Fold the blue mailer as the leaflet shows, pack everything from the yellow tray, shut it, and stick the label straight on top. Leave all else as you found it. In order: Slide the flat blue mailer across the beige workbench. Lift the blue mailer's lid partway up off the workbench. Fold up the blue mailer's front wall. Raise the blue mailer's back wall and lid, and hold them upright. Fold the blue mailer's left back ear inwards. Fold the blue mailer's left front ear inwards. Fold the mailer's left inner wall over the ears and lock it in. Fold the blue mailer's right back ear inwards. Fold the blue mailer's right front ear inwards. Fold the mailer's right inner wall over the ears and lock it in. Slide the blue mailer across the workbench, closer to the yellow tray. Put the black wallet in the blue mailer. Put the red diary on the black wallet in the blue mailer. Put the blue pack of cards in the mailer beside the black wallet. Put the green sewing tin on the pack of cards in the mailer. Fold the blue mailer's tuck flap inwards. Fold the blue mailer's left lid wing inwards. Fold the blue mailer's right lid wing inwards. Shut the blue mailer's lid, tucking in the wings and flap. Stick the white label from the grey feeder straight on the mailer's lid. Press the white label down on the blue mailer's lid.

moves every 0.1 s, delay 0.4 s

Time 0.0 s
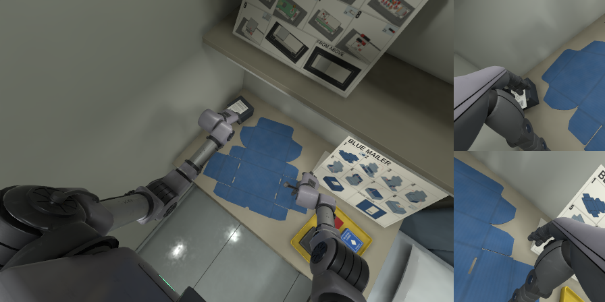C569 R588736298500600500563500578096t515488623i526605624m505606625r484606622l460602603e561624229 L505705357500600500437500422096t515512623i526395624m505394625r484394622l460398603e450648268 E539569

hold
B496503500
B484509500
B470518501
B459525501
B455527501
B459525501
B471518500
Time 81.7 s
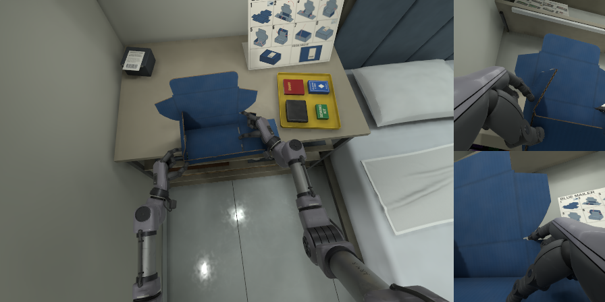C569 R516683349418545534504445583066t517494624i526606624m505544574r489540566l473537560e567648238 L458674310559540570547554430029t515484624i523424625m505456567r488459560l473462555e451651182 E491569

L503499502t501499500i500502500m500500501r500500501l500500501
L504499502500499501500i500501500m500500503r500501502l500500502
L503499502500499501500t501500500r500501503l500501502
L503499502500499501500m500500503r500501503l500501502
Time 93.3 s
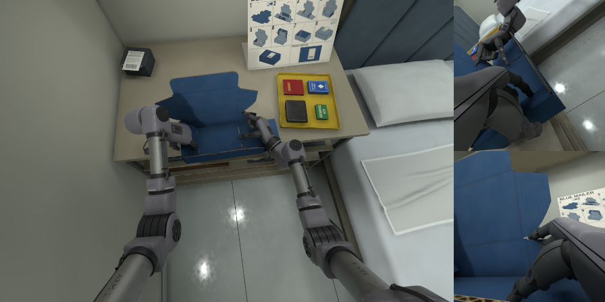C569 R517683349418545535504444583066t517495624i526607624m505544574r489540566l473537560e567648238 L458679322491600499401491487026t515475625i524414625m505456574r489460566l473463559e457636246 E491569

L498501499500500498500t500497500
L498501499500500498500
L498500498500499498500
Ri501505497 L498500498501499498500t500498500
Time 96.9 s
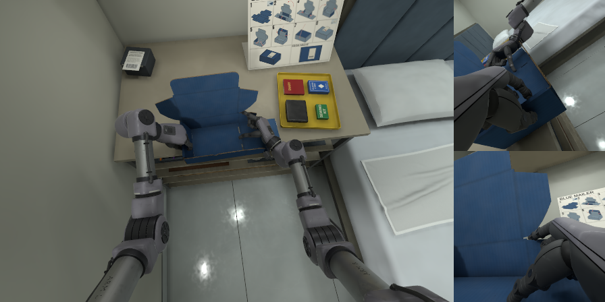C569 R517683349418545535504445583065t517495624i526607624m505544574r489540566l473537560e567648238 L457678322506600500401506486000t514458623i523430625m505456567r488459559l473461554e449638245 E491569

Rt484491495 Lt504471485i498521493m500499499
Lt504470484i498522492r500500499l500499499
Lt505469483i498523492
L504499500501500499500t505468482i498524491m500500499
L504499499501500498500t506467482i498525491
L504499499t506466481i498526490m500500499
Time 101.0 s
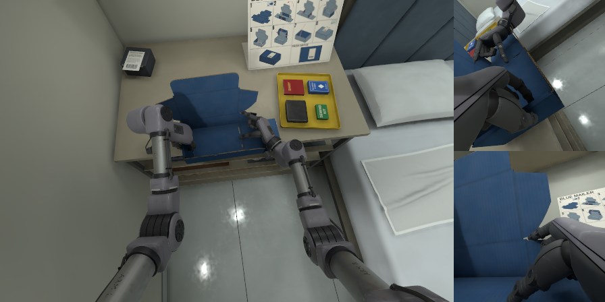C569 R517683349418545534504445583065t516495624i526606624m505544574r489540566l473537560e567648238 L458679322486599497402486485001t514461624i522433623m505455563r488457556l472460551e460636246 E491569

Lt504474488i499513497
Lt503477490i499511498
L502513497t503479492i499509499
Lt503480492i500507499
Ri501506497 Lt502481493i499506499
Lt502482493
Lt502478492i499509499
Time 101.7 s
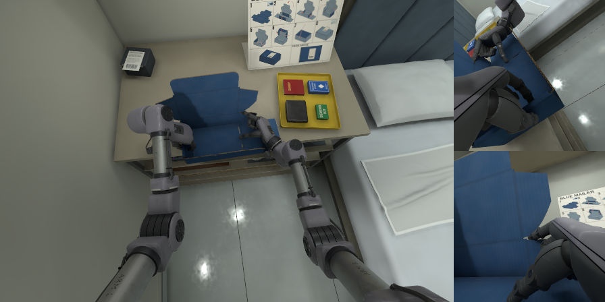C569 R517683349418546534504445583065t516495625i526606624m505544574r489540566l473537560e567648238 L458679322486599497402485485002t514461624i522433623m505455563r488457556l472460551e460636247 E491569

L501510497t504467484i498520494m500500501
L501509497t506462479i498526490
L501508497t506461479i498527490m500499500
Lm500500499
L501507497500501498500
L500506497501501495500
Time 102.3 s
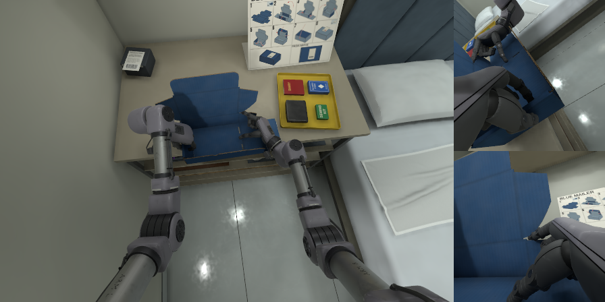C569 R517683349418546534504445583065t516495624i526606624m505544574r489540566l473537560e567648238 L458679322485599498402485485002t514462625i522433623m505455563r488457556l472460551e460636246 E491569

L499505497501501493500
L500503497501501491500
L500502497501501491500
L500501497501501491500
Ri501507496 L501499498501501492500t507464480i498528488
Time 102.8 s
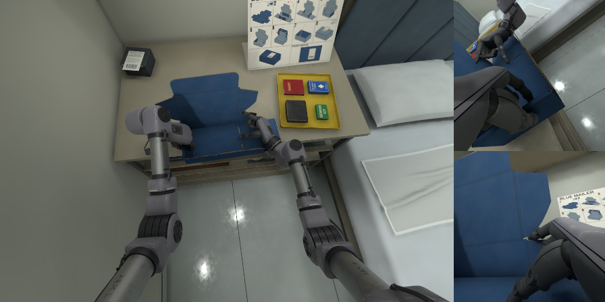C569 R517683349418546534504445583065t516495624i526606624m505544574r489540566l473537560e567648238 L458679322490600499402490485002t514461624i522433624m505455563r488457556l472460551e458636246 E491569

L502499498501501493500
L502499499
hold
Lt506466481i498530487
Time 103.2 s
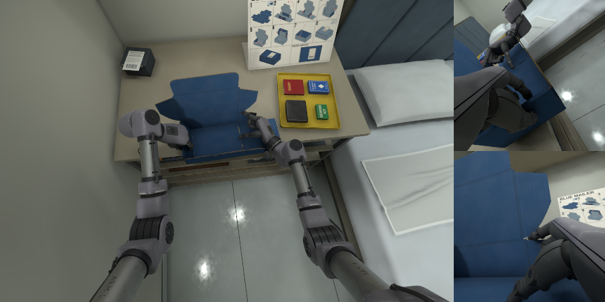C569 R517683349418546534504445583065t516495624i526606624m505544574r489540566l473537560e567648238 L457679322502600500401502485000t514459624i522432624m505455563r488457556l472460551e452638245 E491569

Ri501508496
L503499500
L503498500500500498500
L503497500
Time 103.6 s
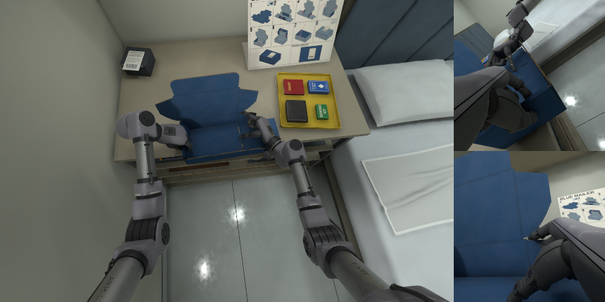C569 R517683349418546534504445583065t516495625i526606624m505544574r489540566l473537560e567648238 L457679322506600501401506485000t514458624i522432624m505455563r488457556l472460551e450638244 E491569

L502498500500501498500
hold
hold
hold
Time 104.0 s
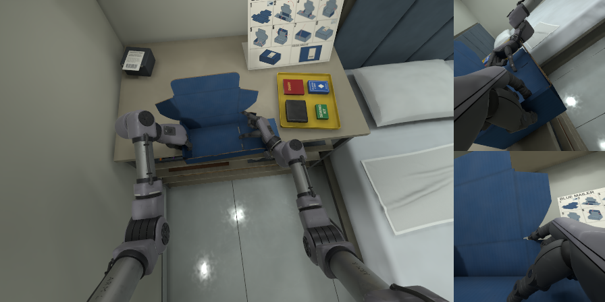C569 R517683349418546534504445583065t516495625i526607624m505544574r489540566l473537560e567648238 L457678322507600501401507484000t514458624i522433624m505455563r488457556l472460551e449638244 E491569

L504502500500500503500
L505504500499500507500
L505504500499501509500
L505504500498501509500i498525488
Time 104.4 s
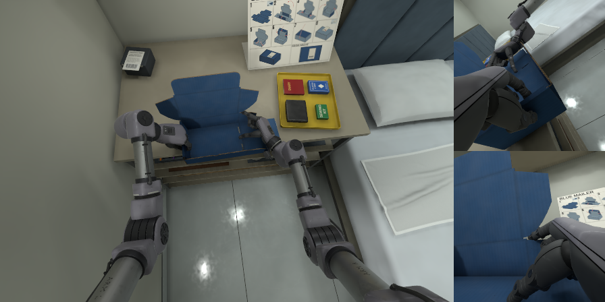C569 R517683349418545534504445583065t516495625i526607624m505544574r489540566l473537560e567648238 L457678322508600501401508485000t514458624i522435624m505455563r488457556l472460551e449638244 E491569

L505504500498501510500
L505505500498501510500
L505507499499501508500
L504508499499501506500i498522490
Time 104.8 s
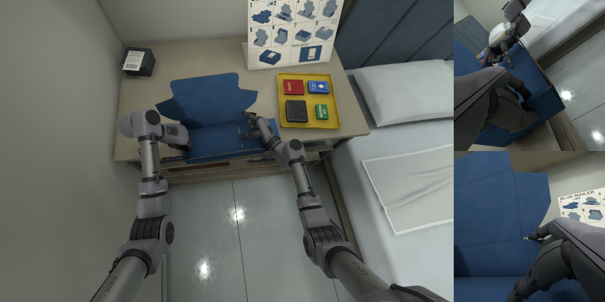C569 R517683349418546534504445583065t516495625i526607624m505544574r489540566l473537560e567648238 L457679322498600500401498485000t514458624i522436623m505455562r488457556l472460551e453638245 E491569

L503509499
L503510498t506464479i498521491
L502510498
hold
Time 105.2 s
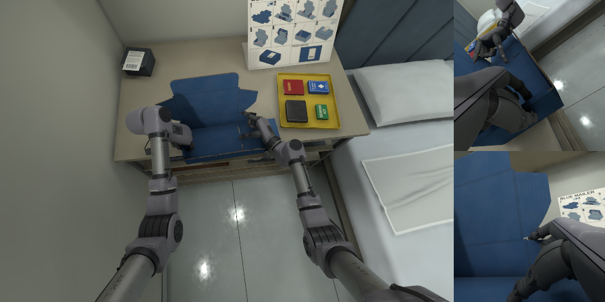C569 R517683349418546534504445583065t516495625i526606624m505544574r489540566l473537560e567648238 L458680322487599498402486485000t514459624i522438622m505455563r488457556l472460551e459636246 E491569

hold
Lt505469485i499515495
Lt504474488i499511497
Lt503477490i499507498
Lt503479491i500505499
Lt503481493i500504500
Lt502483493i500503500
Lt502484494i500503500
Li500502500
Lt502481493i499506499
L503507498t504470485i499517494m500500502
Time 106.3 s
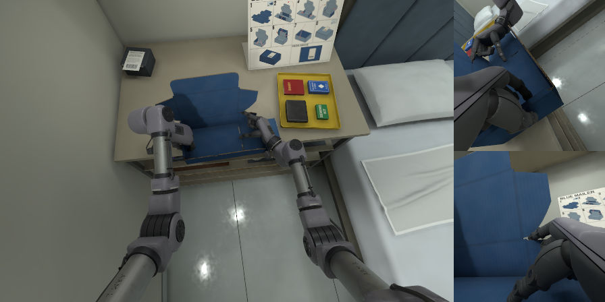C569 R517683349418546534504445583065t516495625i526607624m505544574r489540566l473537560e567648238 L458680322484599498402484485000t515459624i522436623m505455562r488457556l472460551e460636246 E491569

Ri501508496 L503506498t505464480i498524490
Lt506462479i498526488m500500501
L503505498t506461479
L502504498500500497500
L502503498500500494500i498524489
L502502498501500491500t506461478i498521490
L502501498501500489500
L501500498501501488500
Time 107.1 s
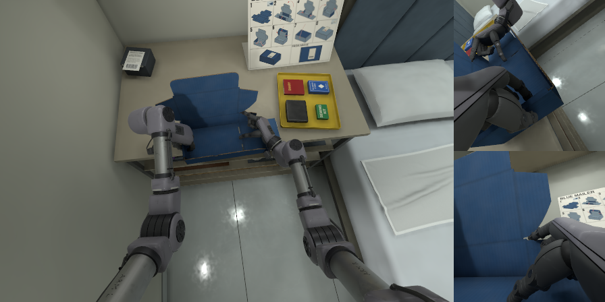C569 R517683349418546534504445583065t516495625i526607624m505544574r489540566l473537560e567648238 L458680322484599498402484485000t515458624i522438623m505455562r488457556l472460551e460636246 E491569

L501499498501501489500t507461478
L502498499501500490500
L502497499501500492500
hold
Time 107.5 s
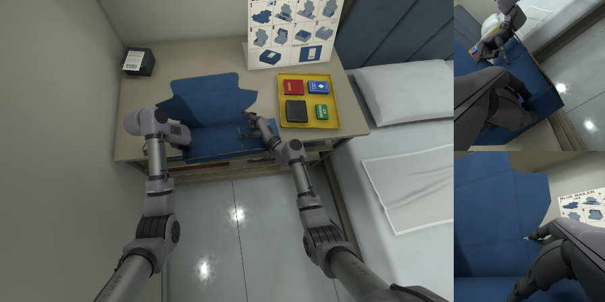C569 R517683349418546534504445583065t516495625i526607624m505544574r489540566l473537560e567648238 L457680322493600499401493485000t514458624i522440623m505453562r488457556l472460551e456637245 E491569

Lt507460477
hold
hold
L503500500499500501500
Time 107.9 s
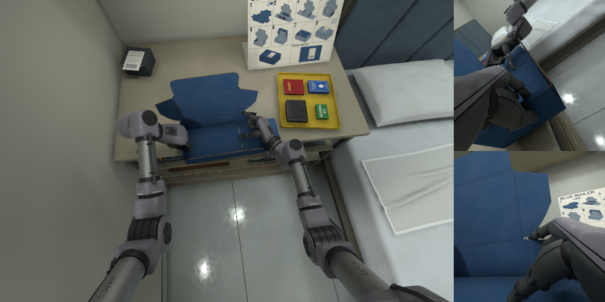C569 R517683349418546534504445583065t516495625i526607624m505544574r489540566l473537560e567648238 L457679322504600501401504485000t514458624i522440623m505453563r488457556l472460551e451638244 E491569

L504501500499500504500
L505502500499500506500
L505503500499501508500
L505503500498501509500
Ri501508496 L506504500498501508500
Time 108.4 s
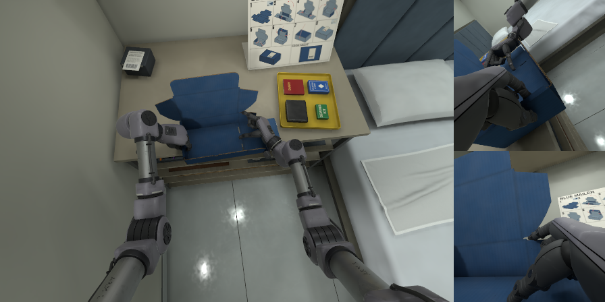C569 R517683349418546534504445583065t516495625i526606624m505544574r489540566l473537560e567648238 L457679322503600500401503485000t514458624i522440623m505453563r488457556l472460551e451638244 E491569

L506506500498501507500
L505507499499501505500t508462478
Ri501508496 L505508499
Ri501508496 L504509499500500501500
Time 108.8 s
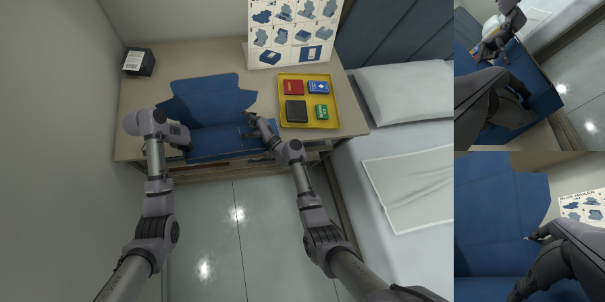C569 R517683349418546534504445583065t516495625i526606624m505544574r489540566l473537560e567648238 L457680322491600499402491485000t514457624i522439623m505455561r488457556l472460551e456637245 E491569

Ri501508496
Ri501508496
Ri501508496 L504509499499501500500
Ri501508496
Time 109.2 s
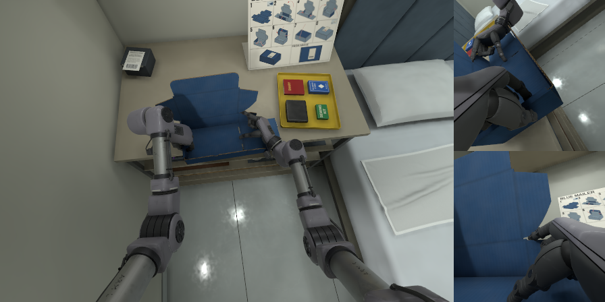C569 R517683349418546534504445583065t516495625i526606624m505544574r489540566l473537560e567648238 L458680322485599498402485485000t514457624i522440623m505455561r488457556l472460551e460636246 E491569

Ri501508496
Ri501508496 L504508498t504470485i498517492m500500501
Ri501508496 L504506498t501489496i499506498
Ri501508496 L505504498499499499500t500501500i500500501m500500501
Ri501508496 L504500498i500499501m500500499
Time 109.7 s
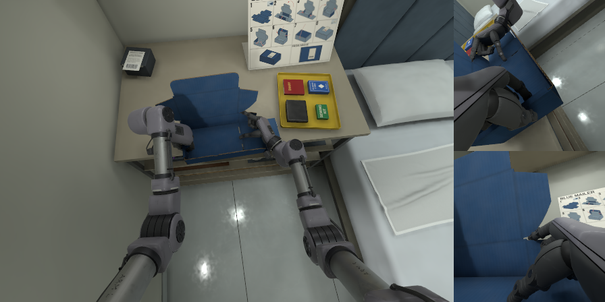C569 R517683349418546534504445583065t516495625i526607624m505544574r489540566l473537560e567648238 L458680322484599498402484485000t515457624i522440623m505455562r488457556l472460551e460636246 E491569

Ri501508496 L503495498500500500500i500498500m500500499
Ri501508496 L502487498t501498499i500498500
Ri501508496 L501481499t501499499i501497500
Ri501508496 L501476500t501505498i501491501m500501504r500501503l500501502
Ri501508496 L502476502t501511498i501489502m500502507r500501505l501502505
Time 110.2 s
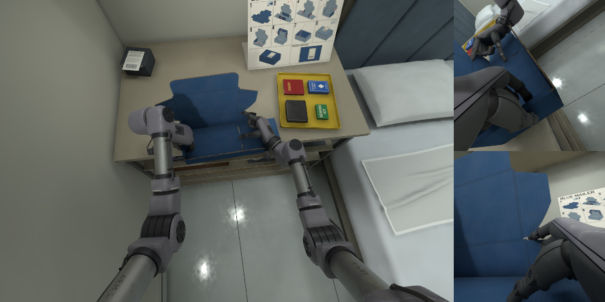C569 R517683349418546534504445583065t516495625i526607624m505544574r489540566l473537560e567648238 L458679322485599497403484484000t514462625i522439623m505455562r488457556l472460551e460636246 E491569

Ri501508496 L507481515499500499500t501515498i501490502m500501508r500501505l501502506
Ri501508496 L511487527500500498500t500511500m500501507r500501505l500501505
Ri501508496 L512494523t500504501i500499501m500500506r500501504l500500504
L512500510r500502504
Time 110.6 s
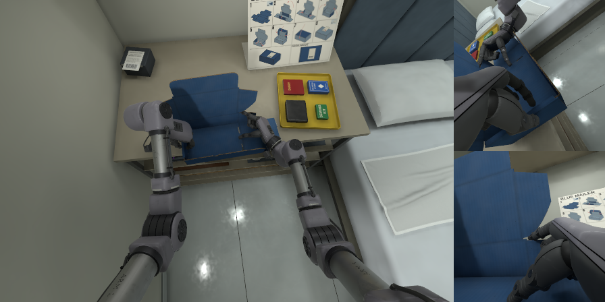C569 R517683349418546534503445583065t516495625i526607624m505544574r489540566l473537560e567648238 L459671322484599498402484484006t515465624i522433624m505456563r488458558l472461552e461635247 E491569

L507505500i500502500
Ri501508496 L503507499i500502500m500500501
Ri501508496 L500508499i500503500r500500501
L500509499i500503500
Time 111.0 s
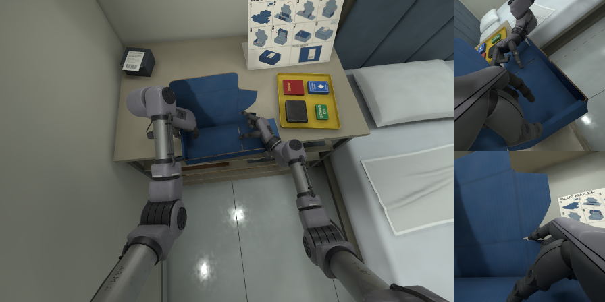C569 R517683349418546534503445583066t516495624i526606624m505544574r489540566l473537560e567648238 L463667330486599498402486484021t515477624i523426626m505457572r489459564l473462558e462629254 E491569

L500509499i500503500
L499510499
L500511498t499500500
L500514497i500501500
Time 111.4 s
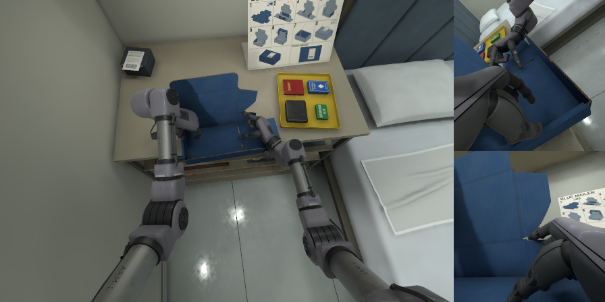C569 R517683349418546534503445583065t516495625i526606624m505544574r489540566l473537560e567648238 L464669330486599498402486484018t515476624i523428626m505457574r489460566l473462559e463629254 E491569

L500515497
Lt497499501
L499514496t496499501
Lt495498501
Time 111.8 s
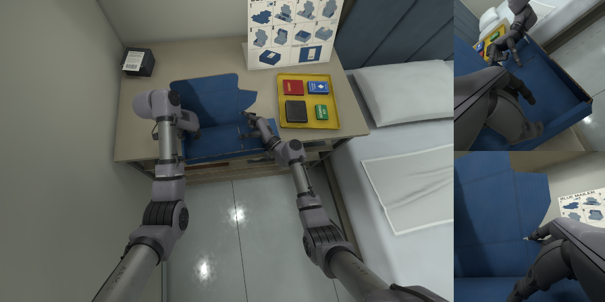C569 R517683349418546534504445583065t516495624i526606624m505544574r489540566l473537560e567648238 L464671331485599498402485484018t517476624i522431626m505457574r489460566l473462559e463629254 E491569

Lt494498500
Ri501509495 Lt493498500
L499512495
L498501495t493498500
L499490495500500497500t493498500
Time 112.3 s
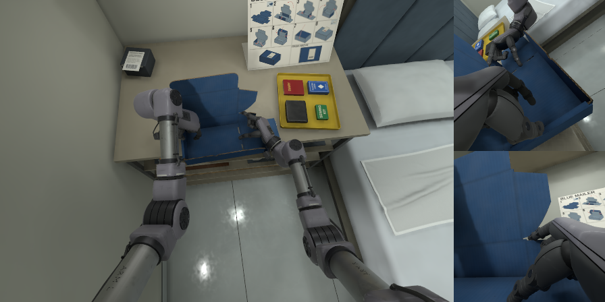C569 R517683349418546534504445583065t516495624i526606624m505544574r489540566l473537560e567648238 L464671331484599498403484484017t518476624i522431626m505457574r489460566l473462559e463629254 E491569

L503484498502498493500
L509485500503497488500t502500500
L512494501503497485500t504501500
L514501502503497483500
L515504502504496482500t502501500
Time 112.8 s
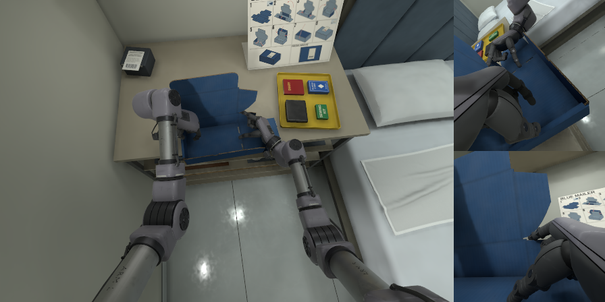C569 R517683349418546534503445583065t516495625i526607624m505544574r489540566l473537560e567648238 L464670330485599497403484484016t513475624i522431626m505457574r489460566l473462559e463629254 E491569

L516506502504496482500
L516510502504496483500
L515515502504497483500
L510530501503498488500
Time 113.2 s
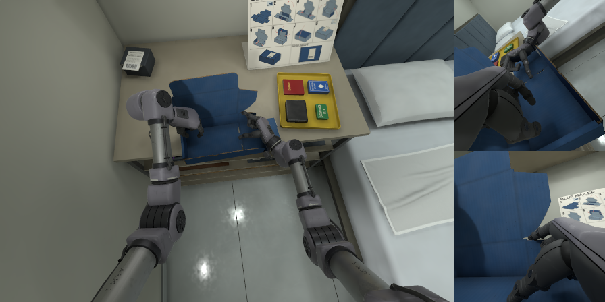C569 R517683349418546534503445583065t516495625i526607624m505544574r489540566l473537560e567648238 L470666331504600501402504479016t514475624i522431626m505457574r489460566l473462559e460632252 E491569

L504543500501498494500
L502544499
L500533499
L499524499501500500500
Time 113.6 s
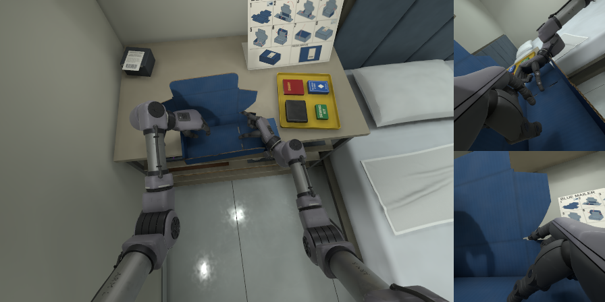C569 R517683349418546534503445583065t516495625i526607624m505544574r489540566l473537560e567648238 L477669332528596507407529475016t515476624i522431626m505457574r489460566l473462559e456635247 E491569

Ri501508496 L499520499
L500512499
Lt498504501
Lt497506502
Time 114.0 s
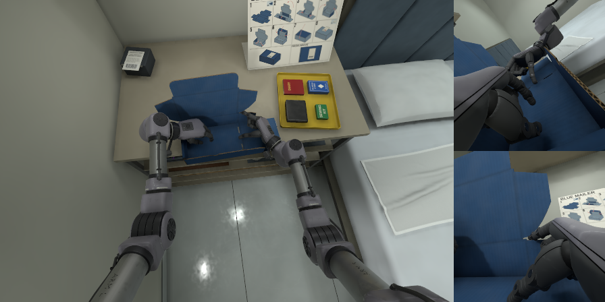C569 R517683349418546534503445583065t516495625i526607624m505544574r489540566l473537560e567648238 L479685333533594509410534474016t515476624i522431626m505457574r489460566l473462559e453636247 E491569

Lt496507502
R499504497503499499500 Lt496508502
R500502498499498501500 Lt495509502
R500499499494496503500i501508496 Lt495510503
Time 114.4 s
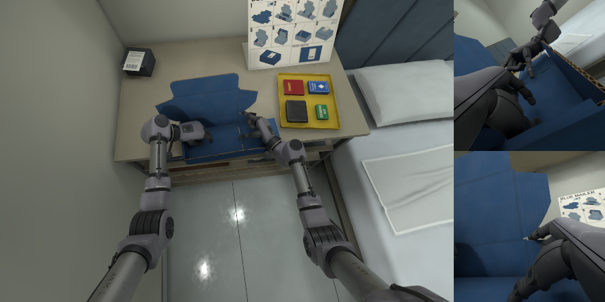C569 R517683349418546534504445583065t516495625i526607624m505544574r489540566l473537560e567648238 L478688333532594509409533474012t518471623i522431626m505457574r489460566l473462559e453635248 E491569

R502496500491494505500 Lt494511503
R505493501488493505500t490490495 Lt494513503
R509490503486494501500t495492496i501506497 Lt493514502
R513487504485495497500t504497500i500504498 Lt493515502
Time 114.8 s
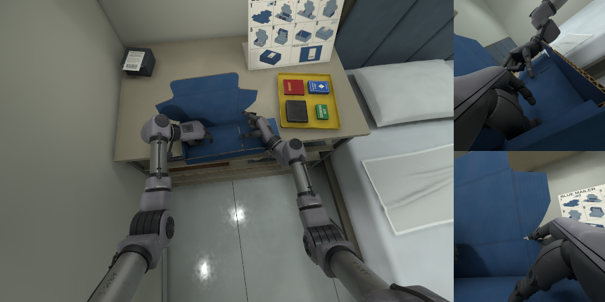C569 R517683349416545531504448585065t513496625i526608623m505544574r489540566l473537560e567648238 L478688333532594509409533474011t517471623i522431626m505457574r489460566l473462559e453635248 E491569

R516488505484495494500t511500503i500501499 Lt493515501
R517490505484495494500t512501503i500497501 Lt493516501
R517491505484495493500t508501502i499496502 Lt493517501
R517493504485495492500
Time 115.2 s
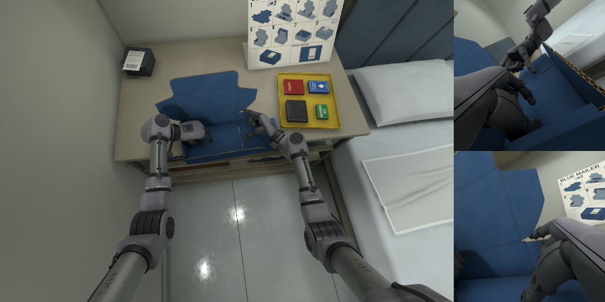C569 R518680350412546515498465594076t502486620i526610622m505544574r489540566l473537560e568647241 L478688333532594509409533474012t517471624i522431626m505457574r489460566l473462559e453635248 E491569

R517494504485495491500 Lt492517501
R516497504486494491500
R512504504490492489500 Lt492518501
R510511504494490488500
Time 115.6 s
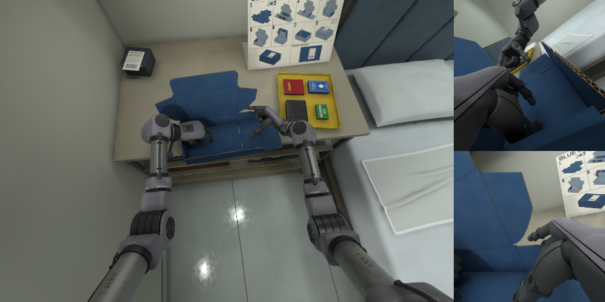C569 R525676351416555497489488599072t514488623i526605625m505544574r489540566l473537560e570645246 L478687333532594509409533474014t516473624i522431626m505457574r489460566l473462559e453635248 E491569

R506514503497489488500 Lt492518502
R504512502498490490500 Lt492518502
R502507501499494494500 Lt492519502
hold
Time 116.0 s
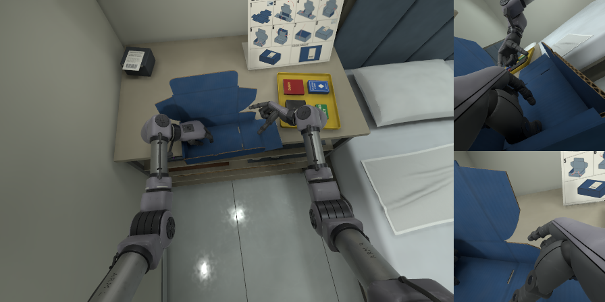C569 R531677352426564480480507598072t515488623i526605624m505544574r489540566l473537560e571641255 L478687333532594509409533474015t516474624i522431626m505457574r489460566l473462559e453635248 E491569

R501501499500499499500 Lt491520501
hold
Lt491520500
hold
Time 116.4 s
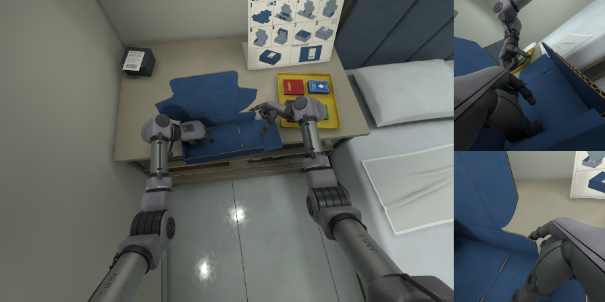C569 R533681353436571471470512595072t515488623i526605624m505544574r489540566l473537560e568636263 L478687333532594509409533474014t516474624i522431626m505457574r489460566l473462559e453636248 E491569

hold
R501501500 Lt491520500
R501501501
hold
Lt491520501
hold
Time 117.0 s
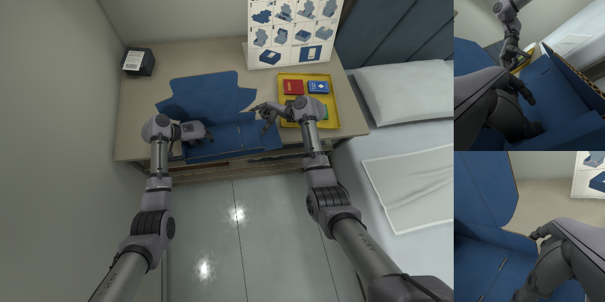C569 R533681353437571470470512594072t515488623i526605624m505544574r489540566l473537560e568636263 L478687333532594509409533474015t516474624i522431626m505457574r489460566l473462559e453635248 E491569

hold
R503504497503498497500t500503501i499493501
R504508493506496494500t500507501i499490501
R497507479t500510502i499488501
R486503467502498498500t500511501i499489500
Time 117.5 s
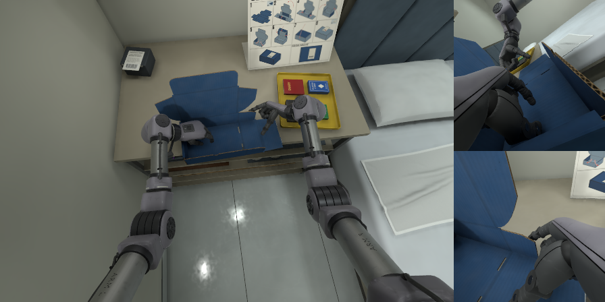C569 R533681353437571470470512594072t515488623i526605624m505544574r489540566l473537560e568635264 L479687333532594509409533474016t515475624i522431626m505457574r489460566l473462559e453635248 E491569

R472502464500499500500t500510500i500501500
R461502472501500502500t500510499 Lt490519501
R455503486503500507500t500501500i499495500
R454505497506500511500t500504501i499485500m500500498r500501498l500501498 Lt491519501
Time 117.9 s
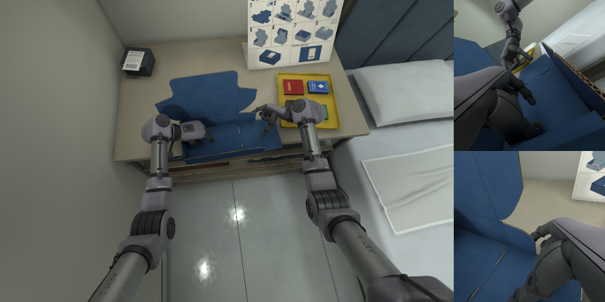C569 R534683350442576472467509594061t515494624i525596625m505544574r489540566l473537560e568638260 L479687333532594509409533474016t516475624i522431626m505457574r489460566l473462559e453636248 E491569

R460505510508499510500t500505501i498483500m500500497r500500497l500500498
R467505518509500507500t500509500i499488499m500500497r500500497l500500498
R480502516507500503500t500511499i499491499m500500497r500500497l500500498
R494500507502500501500t500499499i501508500m500500503r500500502l500500502
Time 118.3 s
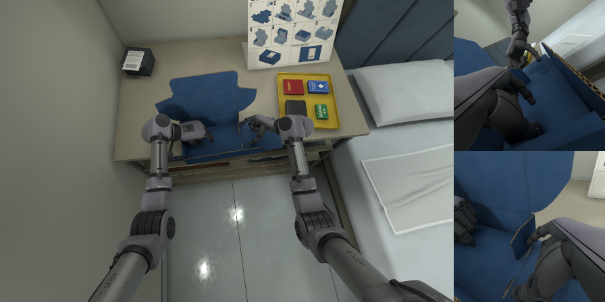C569 R520684339439575474467505594049t515505624i525594626m505544574r489540566l473537560e560645248 L479687333532594509409533474015t515475624i522431626m505457574r489460566l473462559e453635248 E491569

R512498494496500498500i501512501r500500503 L500511497t493519501
R527496486491500495500i501514500
R539494488491499490500i501509500
R543493495494498487500 Lt494520502
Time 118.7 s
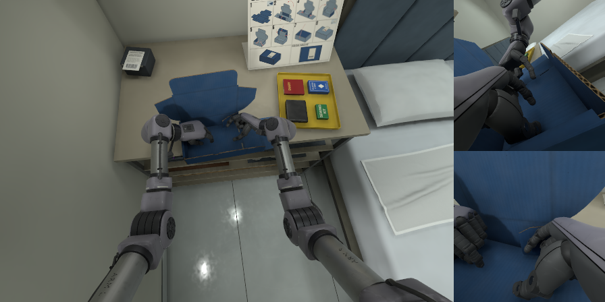C569 R506685344432570481466493594034t515511625i523576625m505544571r489540563l473537558e553643251 L479687333532594509409533474015t514474624i522431626m505457574r489460566l473462559e454636248 E491569

R546488500500495488500i500501500
R545484501505492491500i500496500
R536479499509489492500i499495500 Lt494521501
R525475496511488492500
